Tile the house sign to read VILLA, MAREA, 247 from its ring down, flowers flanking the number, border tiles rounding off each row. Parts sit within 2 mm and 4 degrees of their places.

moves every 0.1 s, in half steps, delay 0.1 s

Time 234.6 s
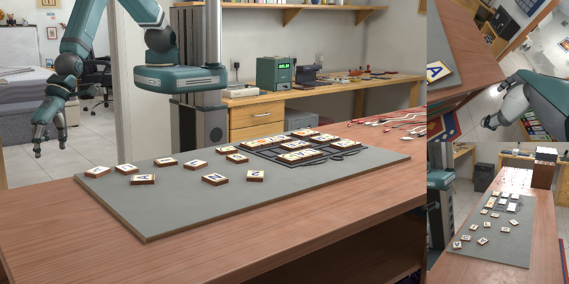C516 R393581520500600499458499409048t515504625i515589626m507544574e425461599

R539494483496502492500
R561498472495504489500
R576506468492506487500
R587514466491506484500
R592518467491506484500
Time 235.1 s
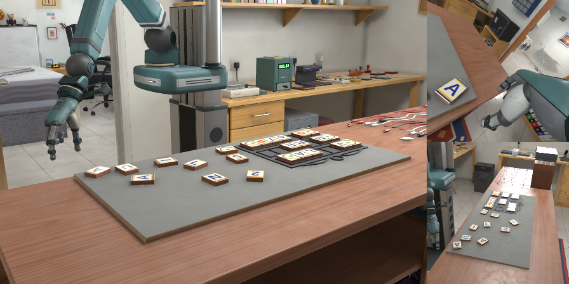C516 R407581513509599494455499411048t515504625i515589626m507544574e430461597

R586520472493506485500
R571520479495504487500
R551518487497504490500
R533516491497502493500
R517510497
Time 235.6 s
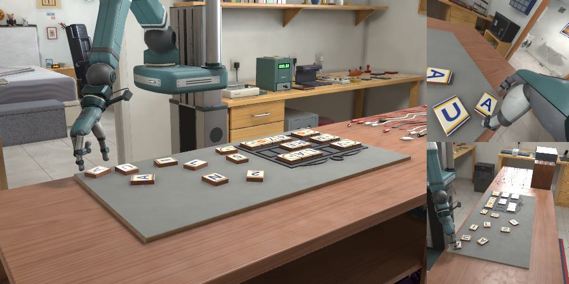C516 R425586508520597489451500413048t515504625i515589626m507544574e437465592

R506502499
hold
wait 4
R500510500
R501520498
R501522498
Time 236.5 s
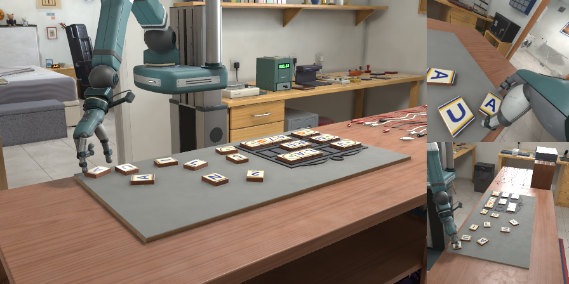C516 R426587507520597489451500413048t515504625i515589626m507544574e438466591

R500514500t500505500i500496500
R498506499t500511500i500490500
Ri500490500
Rt500510500i500490500
Rt500510500i500495500
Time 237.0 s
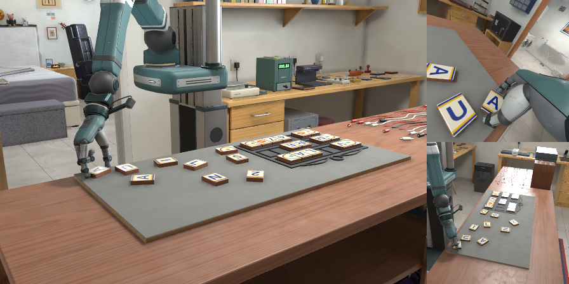C516 R426591507520597489451500413037t515511625i515581626m507544574e437468589

Rt500504499i501494499m500500499
Rt501512499i502487498m500500497
Rt501518497i502480496
Rm500500497
Rt501522496i502480496m500500497
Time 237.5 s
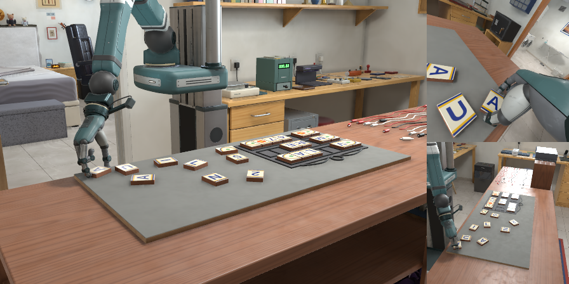C516 R426591507520597489451500413034t515512625i515578625m507544572e437468589

Rt501521497m500500497
Rm500500497
Rm500500497
hold
R500498500m500500497
R500494500
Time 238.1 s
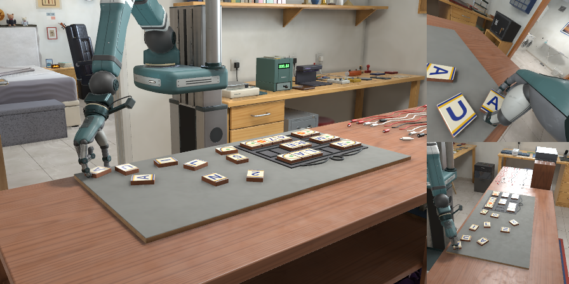C516 R426591507520597489451500413033t515513624i515578625m507544567e437468589

R499488502m500500497
R499478502
R504472501500498500500
R528472498500494500500m500501499
R555476495502488501500
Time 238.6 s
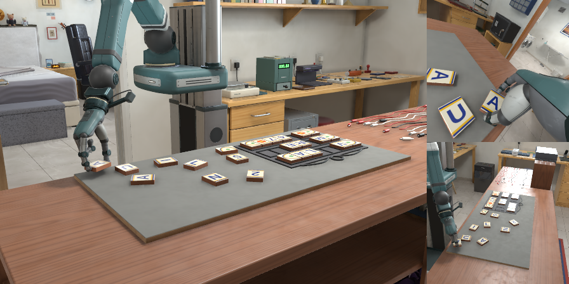C516 R427586507520597489452500412033t515513624i515578625m507544564e438465591

R587480495500480503500
R614482497502474504500
R631484501502470504500
R639488507502468504500
R642492514499468504500
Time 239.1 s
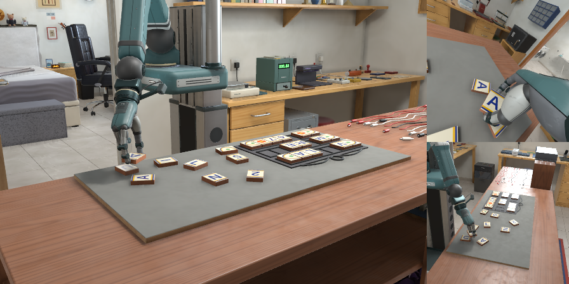C516 R454581507519598494472500404034t515513624i515578625m507545563e449461592

R642492521499468504500
R641494528500468503500
R641494532500468503500
R638496540500468503500
R638498547499468504500
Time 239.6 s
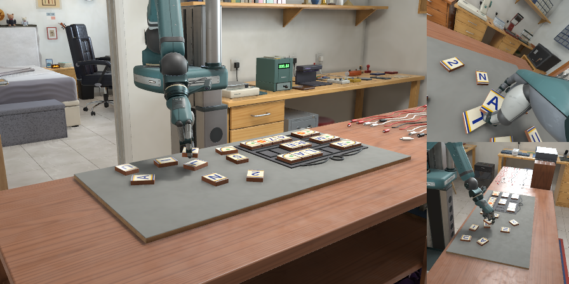C516 R489580513516599500501499400034t515513624i515578625m507545563e464459595

R635500555499466504500
R633500561499466504500
R628500568500468503500t502521497
R625502573500468503500
R620506579499466504500
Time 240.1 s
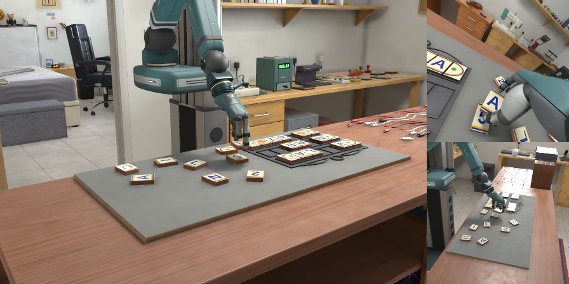C516 R523580529511599503531500405034t515513624i515578625m507545563e479458601

R614508585498468503500
R600510580499472502500
R581512569499476502500
R557514552499482502500
R535514534500490500500
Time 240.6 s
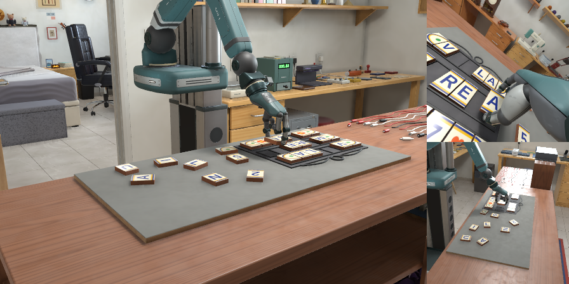C516 R548583547506600504554500416034t516513624i515578625m507545563e492459608

R518510520500496500500
hold
hold
hold
R500500500500500500500t502519497i501482497
Rt502515498i501485498
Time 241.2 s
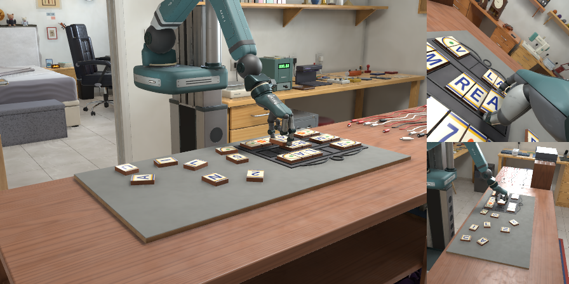C516 R551584551506600504557500418034t516513624i515578625m507545563e495460609

Rt502513499i501487499
R500498500t501511499i501489499
Rt500510499i501490499
Rt500509499
Rt500508499i501491499
R497502498499498502500t499508499
R495506497498496503500i501492499
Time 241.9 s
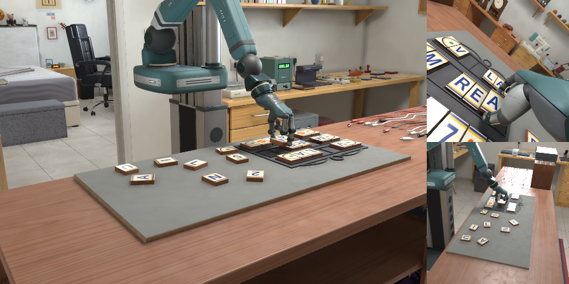C516 R551584551506600504557500418035t517512624i515578626m507545563e495460609

R497514498
R500518500
R500516500
R500512500t500508499m500500501
R500508500t500507500
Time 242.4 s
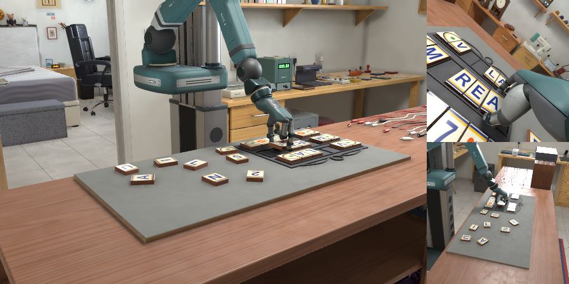C516 R550588550505600503559500419035t516512624i515578625m507545563e496462607

R502506501
Ri500493499
R500502500
hold
hold
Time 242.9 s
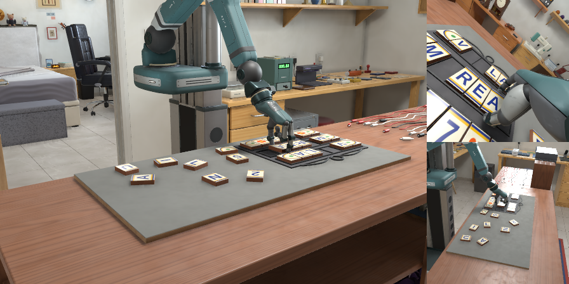C516 R551589550505600503559500419035t515512624i515578625m507545564e497464607

hold
Rt500504500i500497500
Rt500501500i501500500
Rt500498500i500502500
Rt500496500i500504500
Rt500491500i500510500m500499503
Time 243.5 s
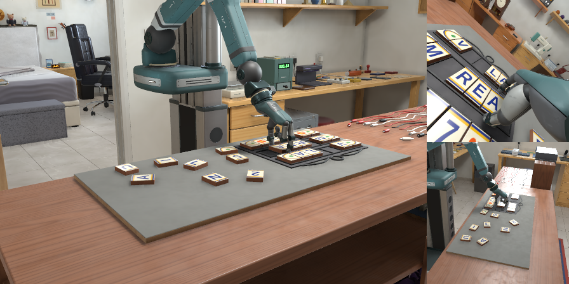C516 R550589550505600503559500419037t515511625i515580625m507545564e497464607

Ri500510500m500499506
Rt500496500i500507500m500500506
Ri500502500m500500506
Rt500501500m500500505
Rt500501500
